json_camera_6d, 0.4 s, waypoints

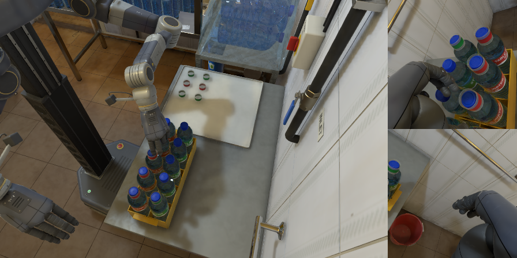R -343 210 631, 1 56 83, 92 33 -23, 96, tips 15 -12 123, 21 106 124, 4 106 125, -13 107 122, -28 104 102. L -135 50 876, 1 56 83, -35 -78 53, 50, tips 15 -14 124, 24 -79 126, 7 -79 125, -10 -40 66, -22 -39 59. Base. Camera 995, -1 -56 -83
{"right": {"position": [-0.343, 0.210, 0.631], "rotation": [0.401, -0.761, 0.509, 0.916, 0.330, -0.228], "gripper": 0.096, "thumb": [0.015, -0.012, 0.123], "index": [0.021, 0.106, 0.124], "middle": [0.004, 0.106, 0.125], "ring": [-0.013, 0.107, 0.122], "little": [-0.028, 0.104, 0.102]}, "left": {"position": [-0.135, 0.050, 0.876], "rotation": [-0.938, 0.292, -0.190, -0.348, -0.776, 0.526], "gripper": 0.050, "thumb": [0.015, -0.014, 0.124], "index": [0.024, -0.079, 0.126], "middle": [0.007, -0.079, 0.125], "ring": [-0.010, -0.040, 0.066], "little": [-0.022, -0.039, 0.059]}, "base": [0.000, 0.000, 0.000]}

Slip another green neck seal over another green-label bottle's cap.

{"right": {"position": [-0.342, 0.209, 0.631], "rotation": [0.401, -0.760, 0.511, 0.916, 0.330, -0.229], "gripper": 0.096, "thumb": [0.015, -0.012, 0.123], "index": [0.021, 0.106, 0.124], "middle": [0.004, 0.106, 0.125], "ring": [-0.013, 0.107, 0.122], "little": [-0.028, 0.104, 0.102]}, "left": {"position": [-0.077, -0.077, 0.958], "rotation": [-0.756, 0.545, -0.362, -0.654, -0.626, 0.424], "gripper": 0.050, "thumb": [0.015, -0.014, 0.124], "index": [0.024, -0.079, 0.125], "middle": [0.007, -0.079, 0.125], "ring": [-0.010, -0.040, 0.066], "little": [-0.022, -0.039, 0.059]}, "base": [0.000, 0.000, 0.000]}
